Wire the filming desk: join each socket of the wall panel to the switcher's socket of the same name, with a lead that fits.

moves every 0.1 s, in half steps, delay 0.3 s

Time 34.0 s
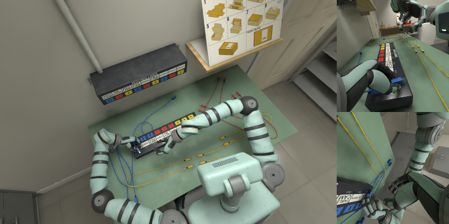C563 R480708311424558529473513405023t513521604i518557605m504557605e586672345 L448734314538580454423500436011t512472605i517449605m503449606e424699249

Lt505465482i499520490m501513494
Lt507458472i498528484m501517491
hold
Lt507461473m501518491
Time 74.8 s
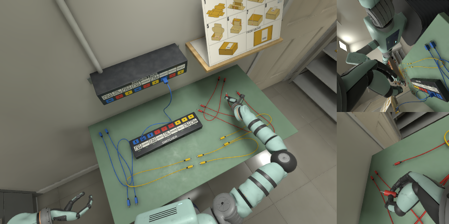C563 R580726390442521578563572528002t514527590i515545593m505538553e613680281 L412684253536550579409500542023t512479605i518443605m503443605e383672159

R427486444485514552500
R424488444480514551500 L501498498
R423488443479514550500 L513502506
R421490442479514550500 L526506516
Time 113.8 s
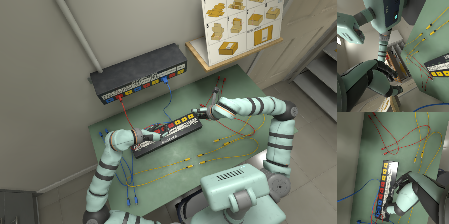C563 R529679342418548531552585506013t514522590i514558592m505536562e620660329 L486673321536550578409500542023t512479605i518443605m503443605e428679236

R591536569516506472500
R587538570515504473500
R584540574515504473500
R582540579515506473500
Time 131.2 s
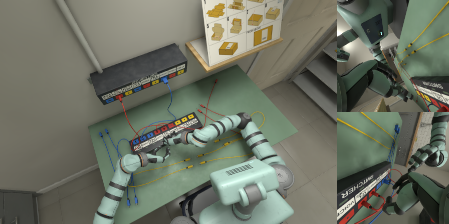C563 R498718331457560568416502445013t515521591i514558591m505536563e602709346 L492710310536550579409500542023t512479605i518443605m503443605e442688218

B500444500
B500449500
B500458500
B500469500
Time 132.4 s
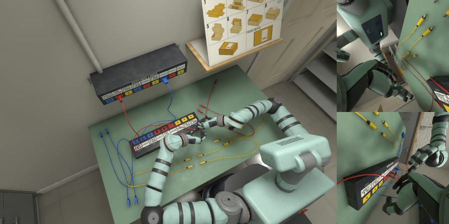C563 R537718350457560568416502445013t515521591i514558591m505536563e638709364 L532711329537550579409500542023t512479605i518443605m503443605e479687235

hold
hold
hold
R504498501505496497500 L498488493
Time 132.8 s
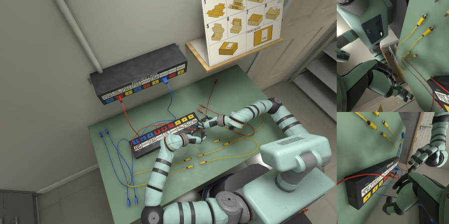C563 R538718350457560568416502445013t515521591i514558591m505536563e638709364 L532710329536550578409500542023t512479605i518443605m503443605e479687235

R506498502515490492500 L490476487
R509498502527484483500 L477458478
R510502503536478478500 L466444469
R512502507543472474500 L458430460
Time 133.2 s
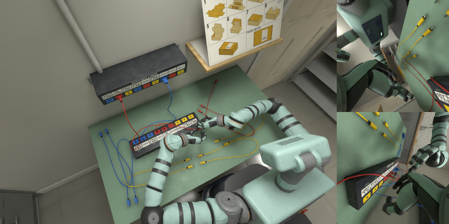C563 R538718350457558569418506443013t515521591i514558591m505536563e639707364 L531709328536550579409500542023t512479605i518443605m503443605e479686234

R515502510547468469500 L454424456
R518500513548468467500 L455428460
R518500513548466467500 L461438465
R518502515548466467500e504446495 L474454475
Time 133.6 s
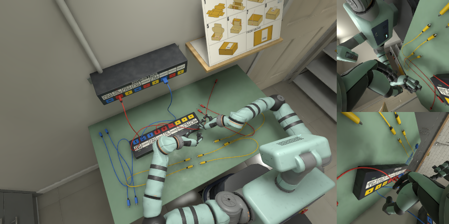C563 R540719352452545576433538436013t515521591i514558591m505536563e639697365 L523696320536550579409500542023t512479605i518443605m503443605e483679224

R520502517548466467500 L486470486
R521500518548466465500 L495484493
R521500518546466463500
R520500520545466465500
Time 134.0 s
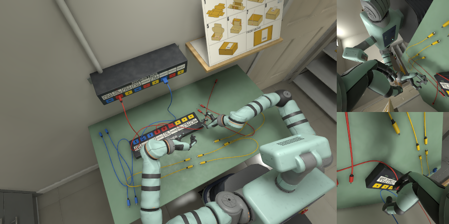C563 R543719355441528576464574444013t515521591i514558591m505536563e641686364 L515685314536550579409500542023t512479605i518443605m503443605e485676220

R520500520544464464500
R523500519545466462500
R523500519545466462500
R520500520543466461500e497458485
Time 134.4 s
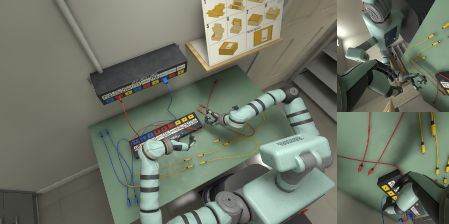C563 R546720360428520566499596470013t515521591i514558591m505536563e643676362 L514684313536550579409500542023t512479605i518443605m503443605e485676220

R519500521542466459500e491458479
R519500521540468458500
R517504520542468457500
R517502520540468455500
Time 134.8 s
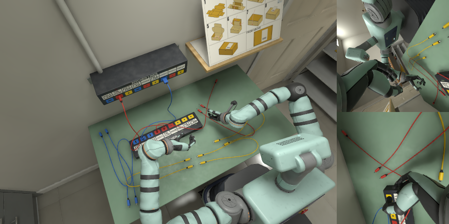C563 R550721364418522552531595508013t515521591i514558591m505536563e643666359 L514683313536550579409500542023t512479605i518443605m503443605e485675220

R517502517539470454500
R516502516540472453500
R513506516540472453500
R510508516538474451500
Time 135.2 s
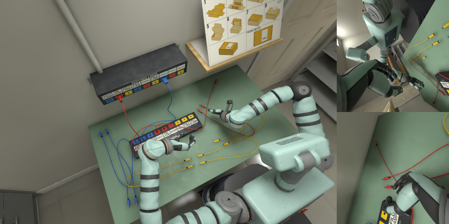C563 R554722369416536540553571546013t515521591i514558591m505536563e640658354 L514684314536550579409500542023t512479605i518443605m503443605e485676220

R507510514536476451500
R504516511530480455500
R501526511528484461500e447500473
R498536509520488473500e449514483
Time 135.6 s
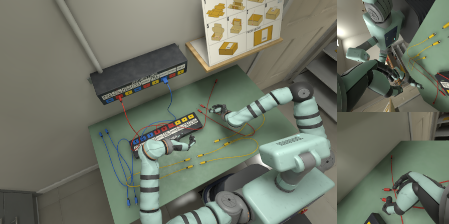C563 R556725372425555537559531575013t515521591i514558591m505536563e632653347 L514684313536550578409500542023t512479605i518443605m503443605e485676221

R495540506510494485500e460526495
R496536505504498493500
R497522503
R502508501
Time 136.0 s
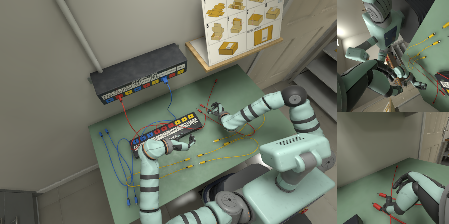C563 R556733375436566540554502584013t515521591i514558591m505536563e622655343 L514684313536550579409500542023t512479605i518443605m503443605e485676220

hold
hold
hold
hold
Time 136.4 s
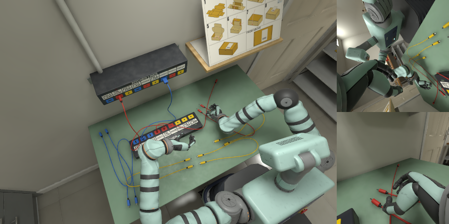C563 R555738376437567540554500584013t515521591i514558591m505536563e620657343 L514684314536550579409500542023t512479605i518443605m503443605e485676220

hold
hold
R503496500
hold
hold
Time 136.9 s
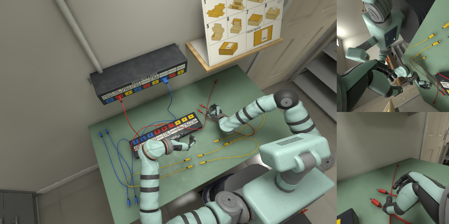C563 R555737376437567540554500584013t515521591i514558591m505536563e620657343 L514684313536550579409500542023t512479605i518443605m503443605e485676220

R496502502500504500500
R486510507500508500500
R473520511502514501500
R463528513502520501500
R460530513500522500500
R466530513500518500500
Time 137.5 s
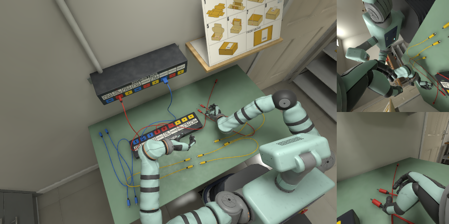C563 R553739377439567543558500582013t515521591i514558591m505536563e616661343 L514684313536550579409500542023t512479605i518443605m503443605e485676220

R479526509500512503500
R491522505
R497514503
R499508502500500500500
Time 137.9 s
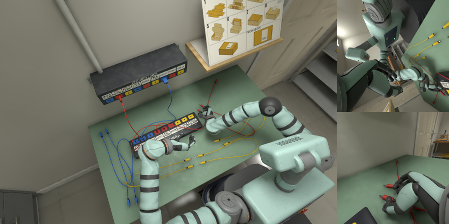C563 R544747380447567551569500572013t515521591i514558591m505536563e606672340 L514684313536550578409500542023t512479605i518443605m503443605e485676221

L501498498
hold
Rm499500503
hold
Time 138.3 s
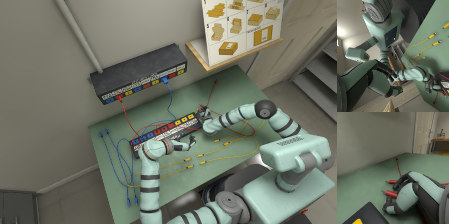C563 R543750381447567552570500571013t515521591i514558591m506536560e605674340 L515683313536550579409500542023t512479605i518443605m503443605e485676221

Rm499501504
R500502500
Rt500504500i500496501m500500501
Rt500505500m501500500
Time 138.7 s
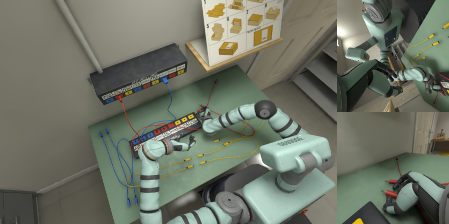C563 R543750381447567552570500571013t514522591i514558591m505536562e605675340 L514684313536550579409500542023t512479605i518443605m503443605e485676221

hold
Rt500498500i501495500m500500499
Ri501495500
Rt499497499i500495500
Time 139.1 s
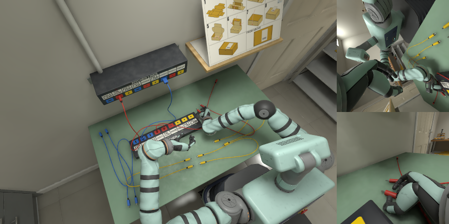C563 R543750381447567552570500571009t515524591i514555592m505537563e605675340 L514684313536550579409500542023t512479605i518443605m503443605e485676220

Ri500495500
Ri500495500
Ri501495500
Ri501495499
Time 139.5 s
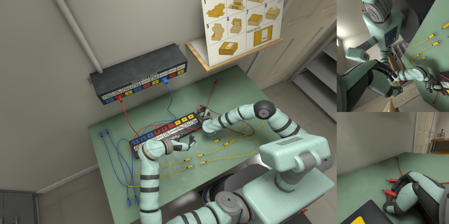C563 R543751381447567552570500571009t515522591i515550592m505537562e605675340 L514684313536550579409500542023t512479605i518443605m503443605e485676220

Rt500505499i501496497
Rt501509497i502493495m500500497
Rt501510497i501493495
Rt501510496i501491495
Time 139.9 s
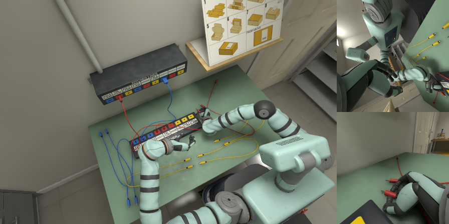C563 R543751381447567552570500571006t514522590i516545592m505537562e605675340 L514684313536550579409500542023t512479605i518443605m503443605e485676220

Rt501511495i501489493m500500497
Rt501512494i503488492
Rm500500497
hold
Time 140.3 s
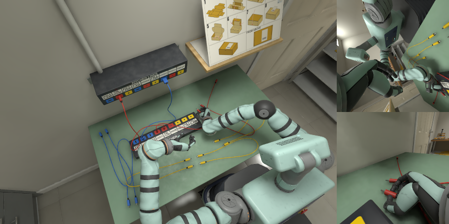C563 R543751381447567552570500571004t515525591i516545592m505537560e605675340 L514684313536550579409500542023t512479605i518443605m503443605e485676220

Rt500511494m500500498
Rm500500498
Rt500513493i503486490m500500498
R503494500t501515491i504484487m500500498
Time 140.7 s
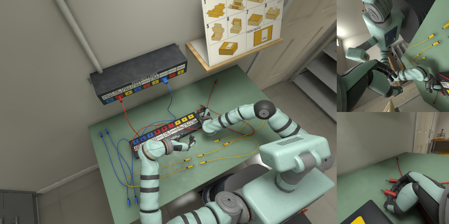C563 R543750381447567552570500571003t515526590i516545592m505538557e605675340 L514684313536550579409500542023t512479605i518443605m503443605e485676220

R503488500t500512494i503486490m500500498
R503474500t500509495i503488491m500500498
R503456497500500503500t500505497i502491494
R501446496497502510500
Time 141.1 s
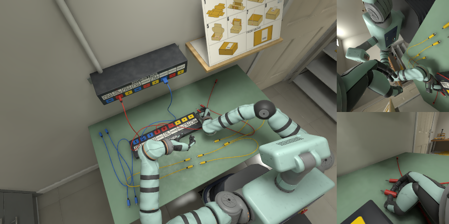C563 R543750381447567552570500571003t515526590i516545592m505538554e605674340 L514684313536550578409500542023t512479605i518443605m503443605e485676220

R498442493494506523500t500505497
R493446486489510538500
R488454480483512551500
R487464476477516559500
